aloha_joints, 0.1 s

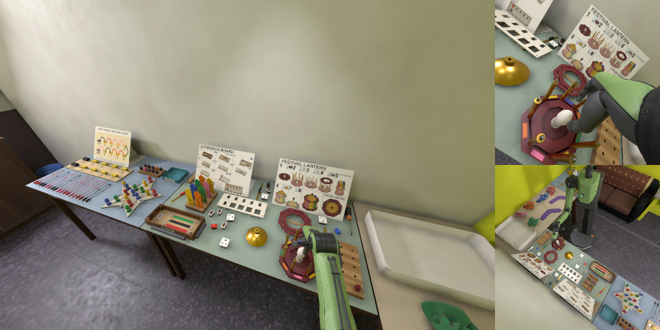R joints 10 5 98 -72 8, 543 -197 920, 0 0 -100, 99 -13 0, 30, tips 15 16 124, 15 78 126, 7 44 74, -10 40 66. Torso joints 837. Base. Camera 137 9 1609, 81 8 -58, 10 -99 0
[0.179, 0.087, 1.717, -1.254, 0.141, 0.32, 0.015, 0.016, 0.124, 0.015, 0.078, 0.126, 0.007, 0.044, 0.074, -0.010, 0.040, 0.066, 0.837, 0.000, 0.000, 0.000]

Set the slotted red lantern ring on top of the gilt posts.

[0.201, 0.088, 1.787, -1.348, 0.144, 0.32, 0.015, 0.016, 0.124, 0.015, 0.079, 0.125, 0.007, 0.044, 0.074, -0.010, 0.040, 0.066, 0.837, 0.000, 0.000, 0.000]
